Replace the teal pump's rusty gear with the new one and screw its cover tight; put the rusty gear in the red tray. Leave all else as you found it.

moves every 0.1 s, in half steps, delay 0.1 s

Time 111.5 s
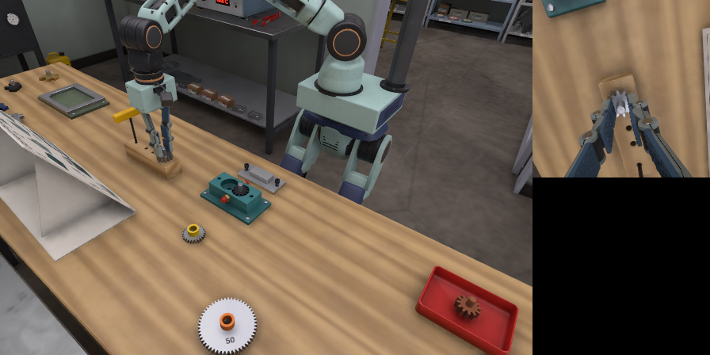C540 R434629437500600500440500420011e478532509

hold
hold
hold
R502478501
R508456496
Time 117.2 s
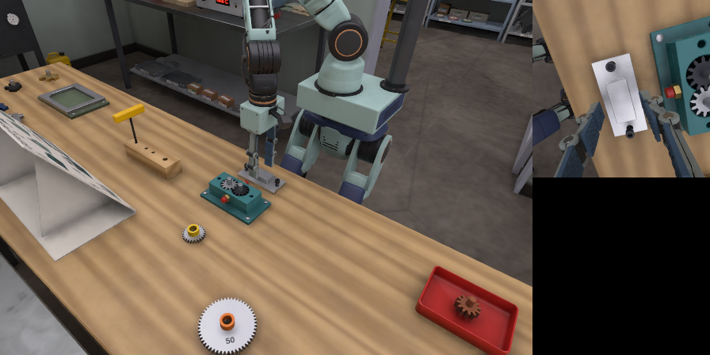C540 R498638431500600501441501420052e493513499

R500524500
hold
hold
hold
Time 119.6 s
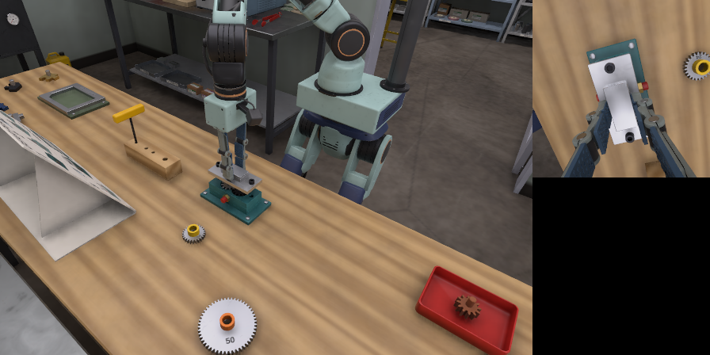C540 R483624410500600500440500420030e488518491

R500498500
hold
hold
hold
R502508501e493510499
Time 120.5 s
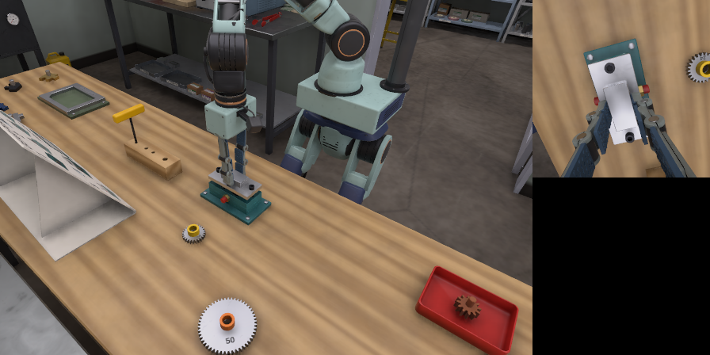C540 R483628410500600501440501420030e486521489

R502514501
R502506501
hold
hold
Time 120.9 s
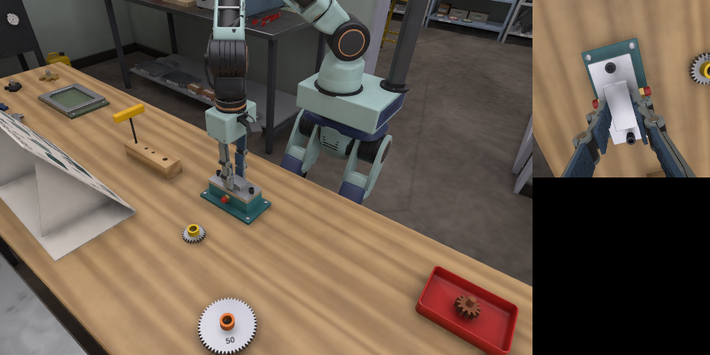C540 R483630410500600500440500420030e486522489

R500502500500500500516
hold
hold
hold
hold
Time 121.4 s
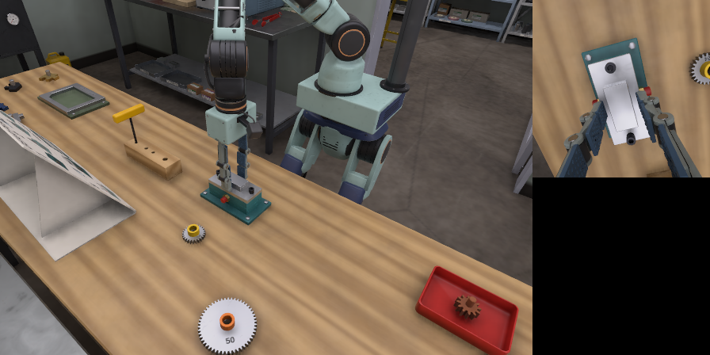C540 R483631410500600500440500420046e486522489

hold
R500498500
hold
R499488502500502500504
R499470502
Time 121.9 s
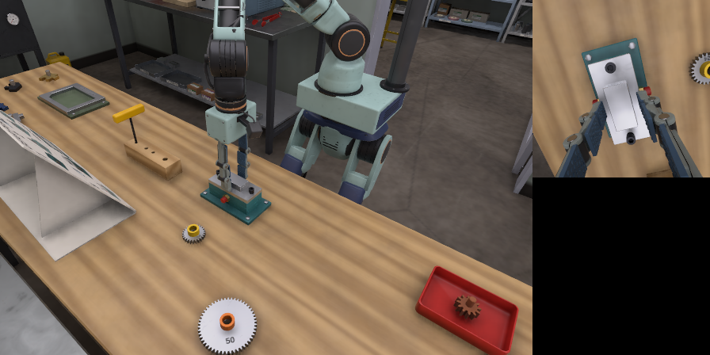C540 R483629410500600500440500420047e486521489

R481452511500510500500
R452442529500528500500
R430444544500544500500e514478544
R415450553500552500500e511484544
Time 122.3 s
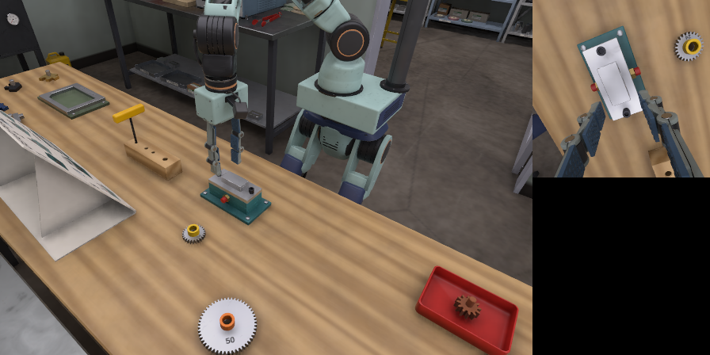C540 R474618416500600500426500433050e490516496

R406458558500556500500e510486539
R402462560500558500500e507490531
R401464562503560500500e504496524
R402468560502560501500e499500517
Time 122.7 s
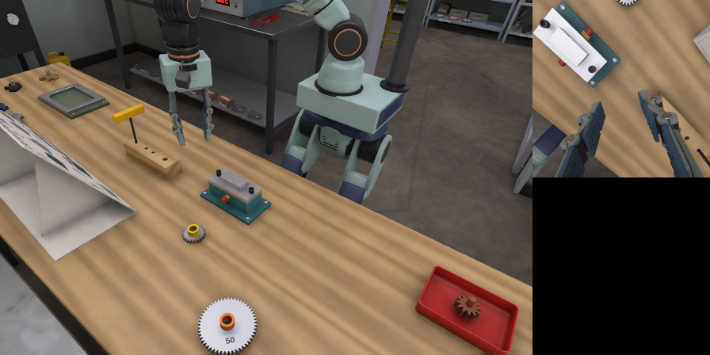C540 R455610427500600500406500466050e491514503

R402472560502560501500
R401474562500560500500
R401478562500560500500
R401484562502560501500
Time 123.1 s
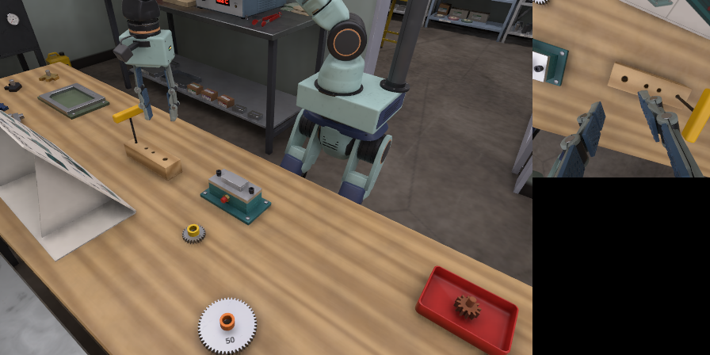C540 R431603443501600499402501517050e489516506

R406490558502558501500e474530497
R412496553502554501500e471536498
R430508544502542501500
R456518527502528501500
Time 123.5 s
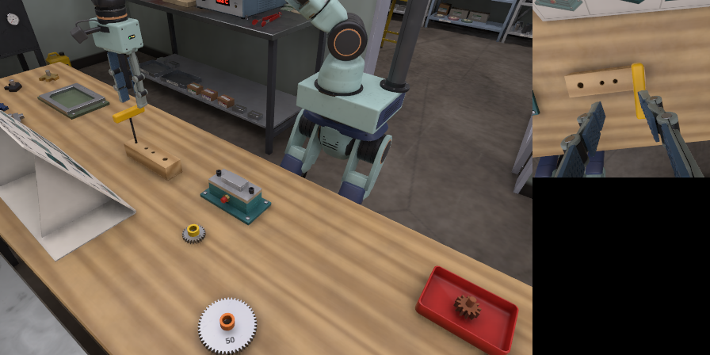C540 R414602454501600500415501552050e485522505

R479518511500514503500
R492508504
hold
R500500500502500501500
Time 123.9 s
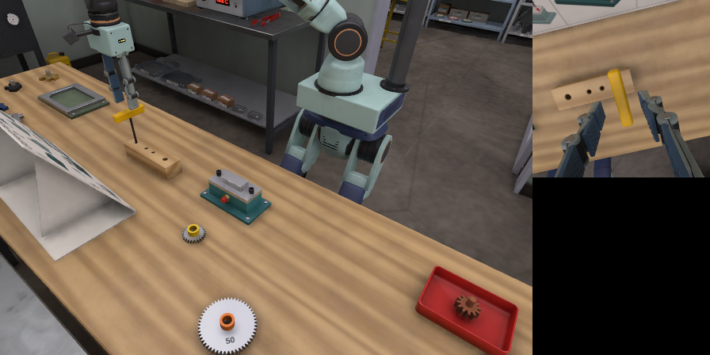C540 R409605456500600500420501560050e482525505

hold
hold
R502512501
R501526498
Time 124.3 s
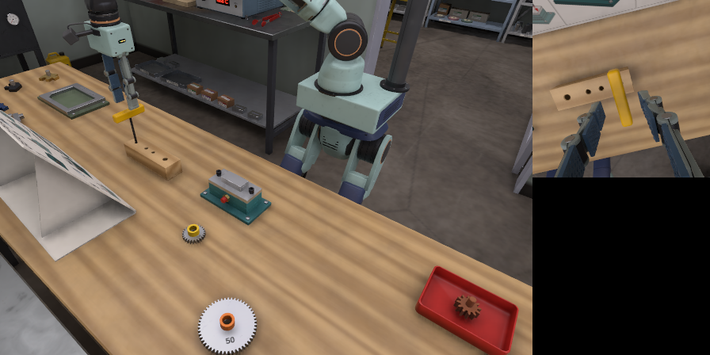C540 R409605456500600500420500560050e482525505

R500534500
R500534500
R500532500
R500526500
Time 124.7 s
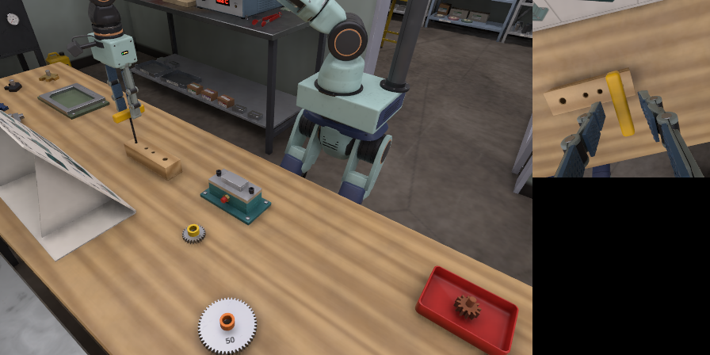C540 R409613456500600500420500560050e481527505

R500516500
hold
R500500500
R501500498500500500460
R500500500500500500460
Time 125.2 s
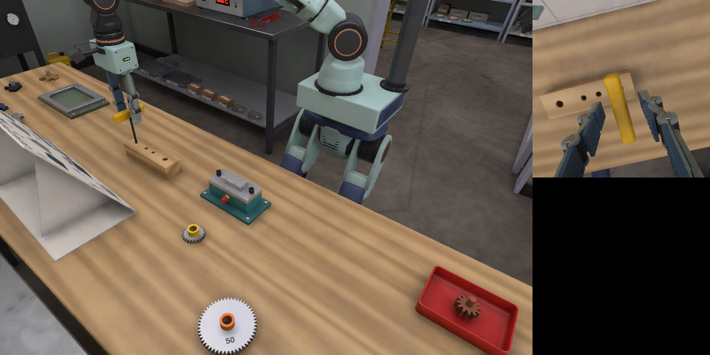C540 R409615456500600500420500560050e480528505

R500500500500500500460
R500500500500500500464
hold
hold
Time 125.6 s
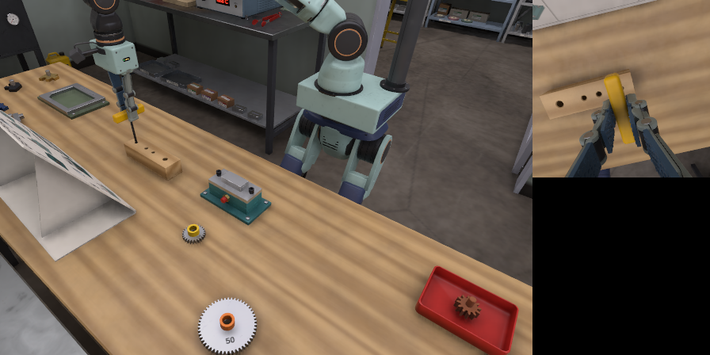C540 R409615456500600500420500560017e480528505

hold
hold
R500478500
R500458500
R503442500499498502500
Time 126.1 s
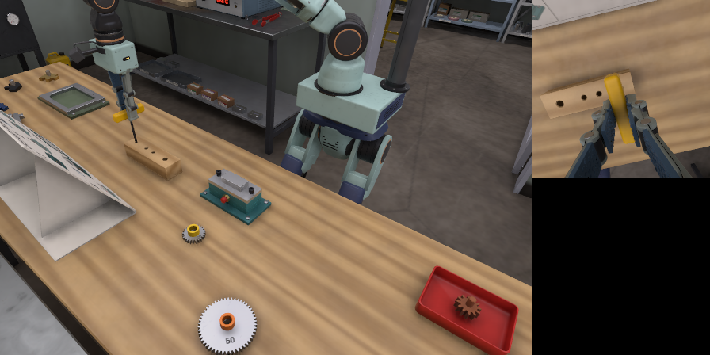C540 R409612456500600500420500560017e481526505

R508436496500492500500e513482503
R530440481500468500500e516478505
R557452463500440500500
R581464449500418500500
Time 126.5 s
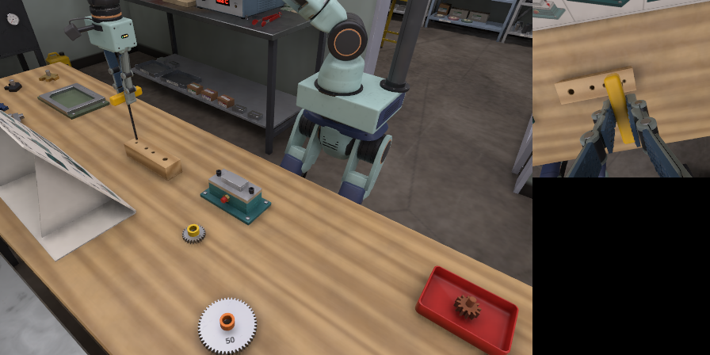C540 R414599453499600500411500545017e486520506

R593470440500404500500
R598476437501396498500e524474509
R601480437500396497500e515484507
R602484435500394497500e512490504
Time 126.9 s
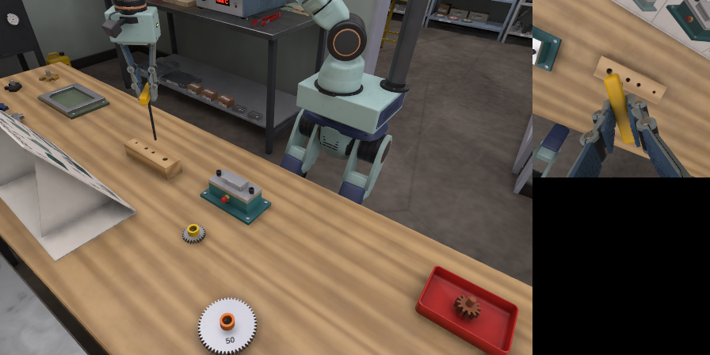C540 R434593440499600500404499473017e492513507

R601486437500396500500e507494498
R602488435500394500500e501500493
R599490435500396497500
R602494435500394497500
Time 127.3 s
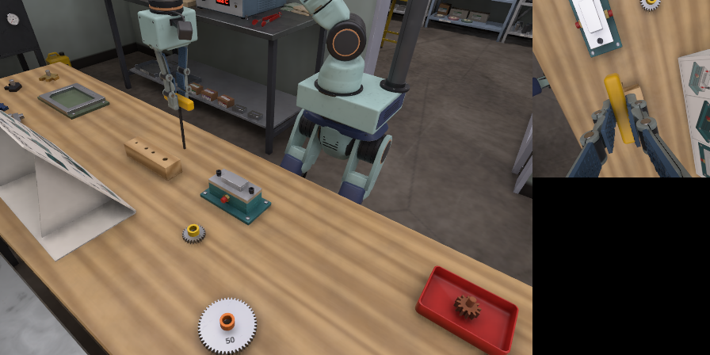C540 R457590426499600500452499412017e493513506

R601498437500394500500
R601502437500394500500e479520466
R597504439501400498500e475528457
R586510446500410497500e479528456
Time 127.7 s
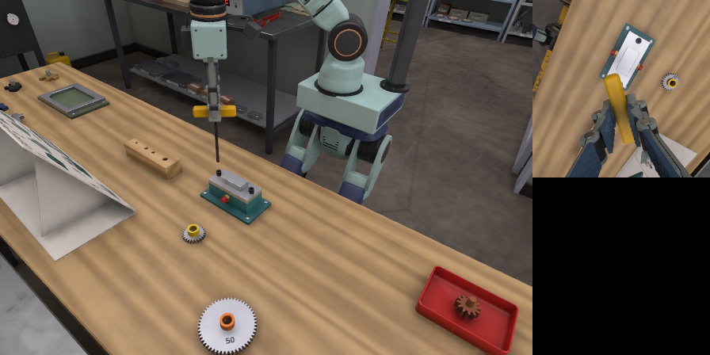C540 R479590412499600500531500405017e489516498

R573516453498424499500e484526459
R550520468498448499500e486522469
R529522482498470499500
R511514493498486499500
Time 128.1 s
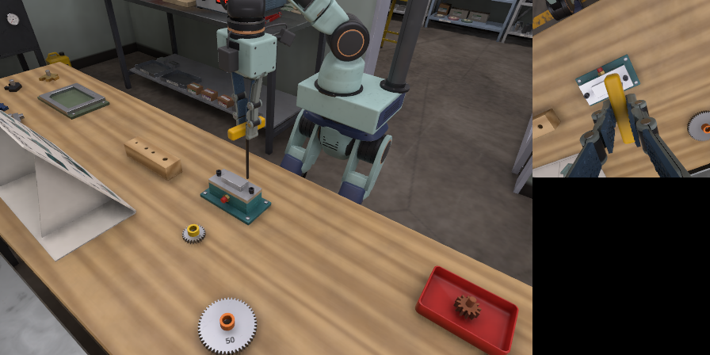C540 R492594403500600500572500431017e486521491

hold
R500500500
hold
hold
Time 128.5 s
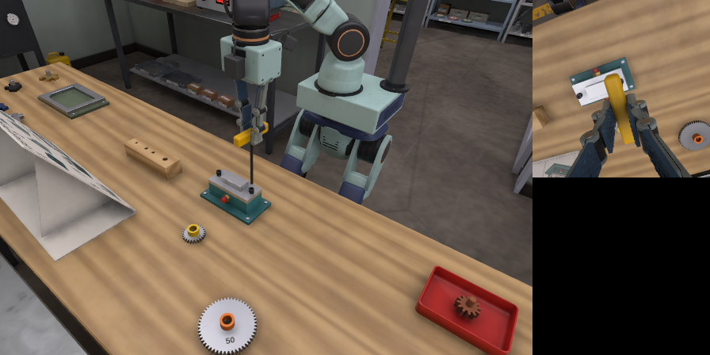C540 R493595403500600499575500434017e486522491

hold
R497510500500502500500
R497522500500504500500
R498526499
R500520500500506500500
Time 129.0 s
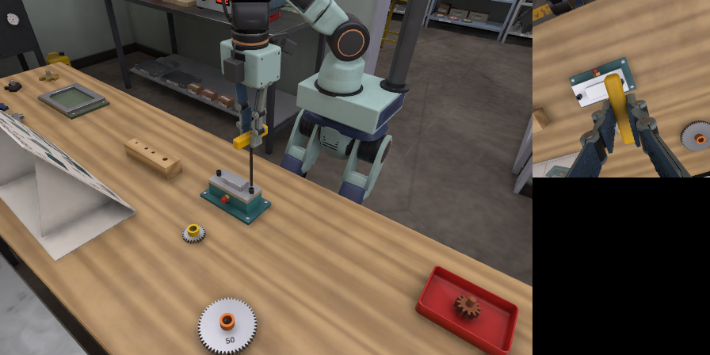C540 R493598402500600499574500433017e485523490

R502510501500528500500
R500502500500554500500
R501502498500582500500e524472496
R501502498500602500500
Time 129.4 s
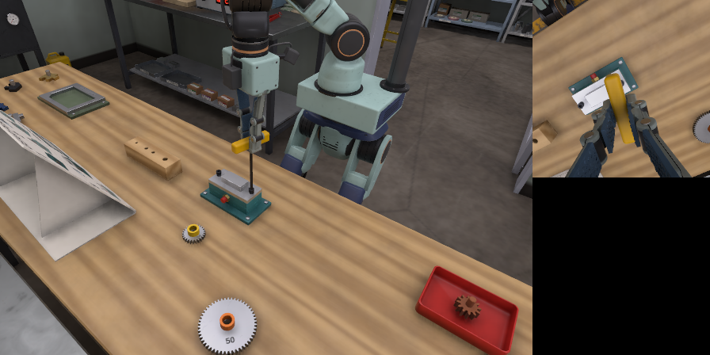C540 R493600403500600499551499414017e488519490

R501502498500612500500
R501502498500616500500e539462492
R501502498500614500500
R500502500500614500500
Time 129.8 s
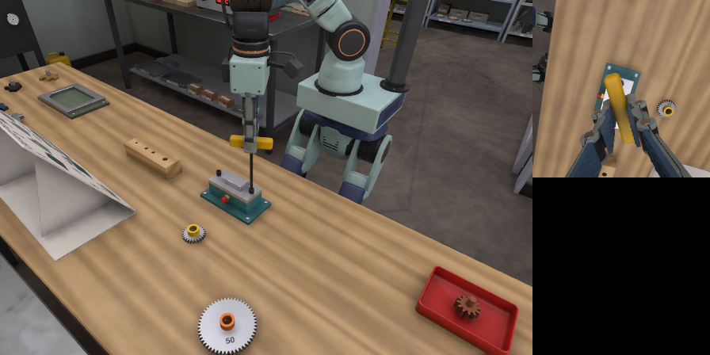C540 R493600402500600500469500405017e497510488

R500502500500614500500
R500502500500616500500e540474488
R500502500500616500500
R500502500500614500500
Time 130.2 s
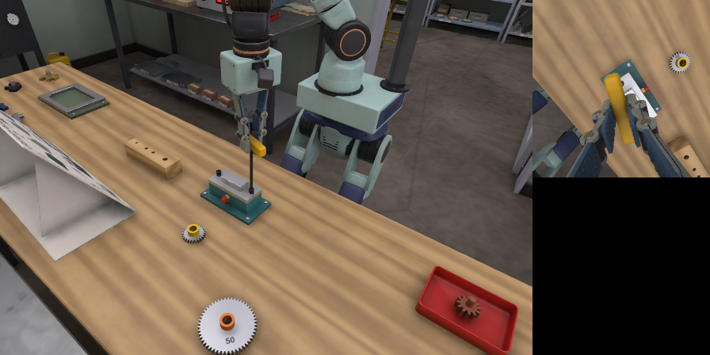C540 R493600402500600499407499463017e506504486

R500502500500614500500
R501502498500614500500e531484486
R501502498501614498500
R498502499500614497500
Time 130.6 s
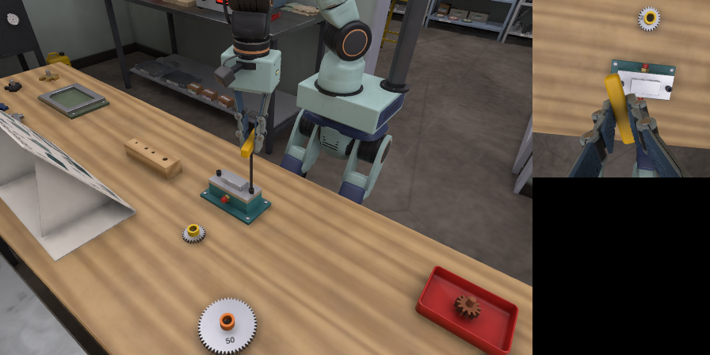C540 R493600402499600500412500547017e514500482

R500502500498612499500
R501502498500614500500
R501502498500614500500e521494489
R500502497500614500500
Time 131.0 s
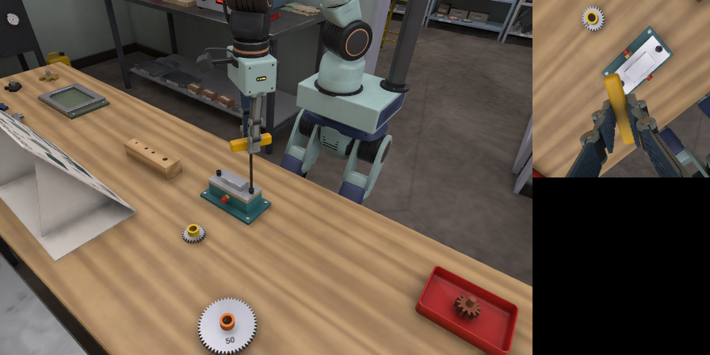C540 R493600402500600500479500598017e520498479

R498502499498616499500
R498502499498616499500
R500502500499614502500
R501502498499614502500e515494494
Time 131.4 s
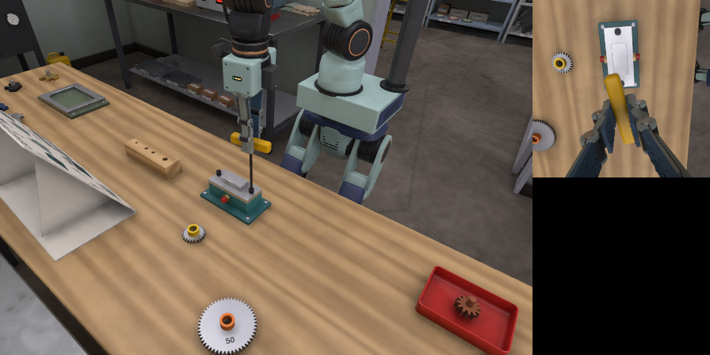C540 R493600402500600500562500579017e525496477

R498502499500614500500
R498502499498610499500
R498502499497592500500
R501500498499568502500
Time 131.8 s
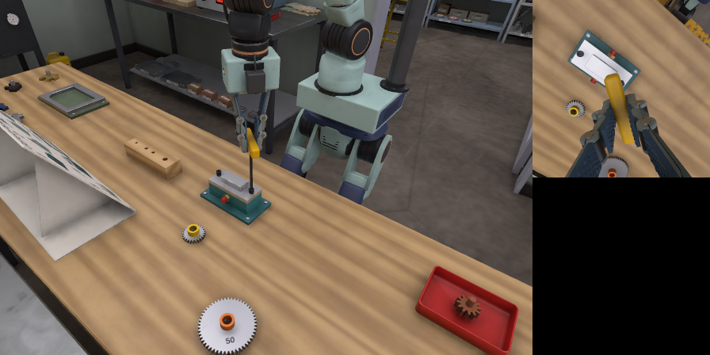C540 R493600402501600500599499516017e527496475

R498492499499532502500
R498484499499498502500
R498478499499458502500
R500484500500426500500
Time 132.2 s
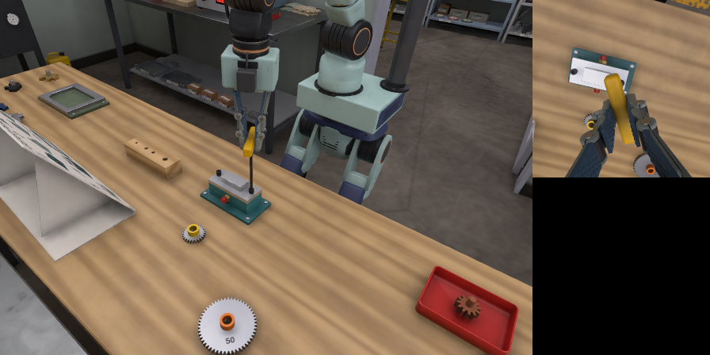C540 R493598402499600500600501493017e529495476

R500490500500404500500
R500492500500392500500e483504512
R502492501500386500500e479504514
R500494500500382500500
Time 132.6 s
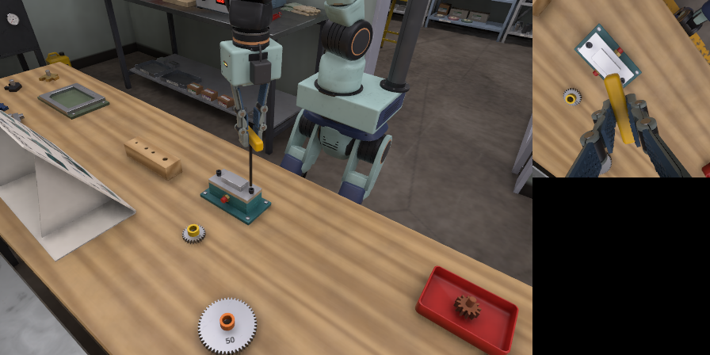C540 R493596402499600499578501563017e526495478

R500496500500382500500
R500500500502382501500
R500500500502382501500
R502500501500382500500e474508513
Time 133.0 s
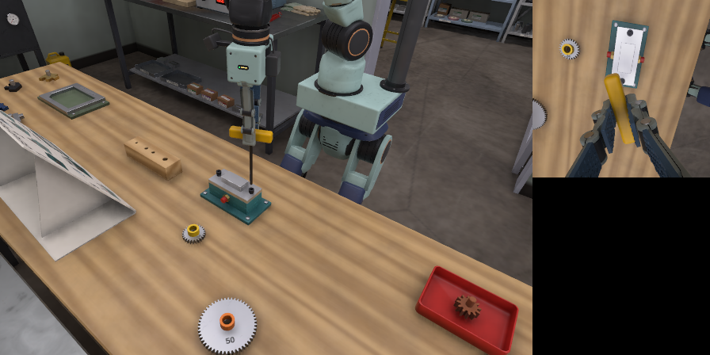C540 R493595402500600500500500600017e523496480

R502500501500382500500
R500500500500384500500
R501500498500382500500
R500500500500384500500e466512514
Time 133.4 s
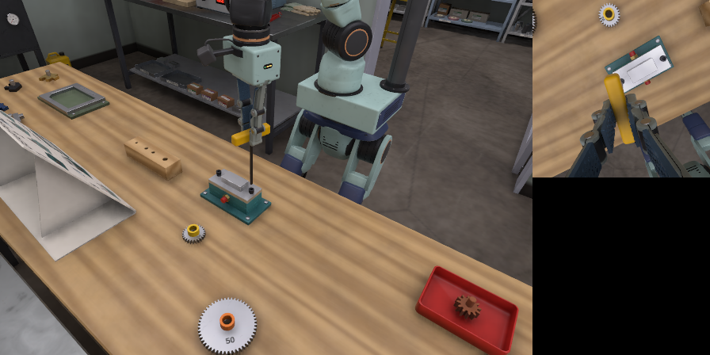C540 R493595402500600500429500571017e518498482

R499500502502384501500
R499500502500384500500
R500500500500384500500e462520516
R500500500499384502500
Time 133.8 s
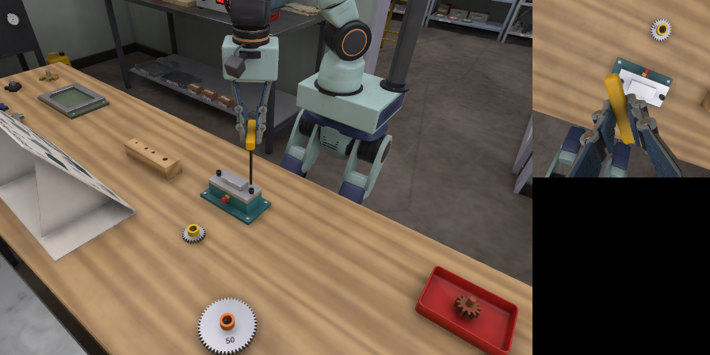C540 R493595402500600500402500478017e509502486

R500500500500384500500
R502500501500382500500e455530513
R500500500500384500500
R500502500500382500500
